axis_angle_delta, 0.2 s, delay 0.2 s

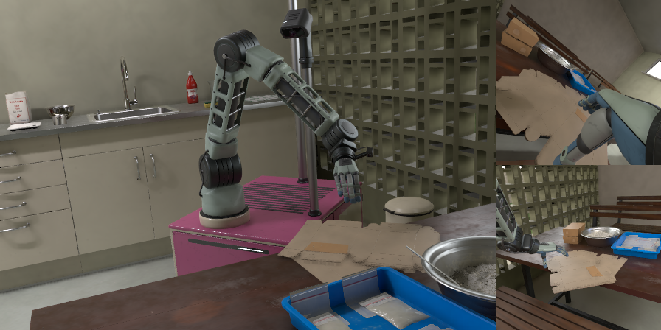R 510 523 78, 28 20 -94, 87 36 34, 81, tips 13 -10 103, 18 89 104, 3 90 105, -11 90 102, -24 88 86. Camera 1699 931 478, -83 -51 -22, -50 86 -8

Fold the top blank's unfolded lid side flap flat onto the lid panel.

position: -0.3 0.6 -1.6; rotation: -0.28 0.61 0.74 6.7
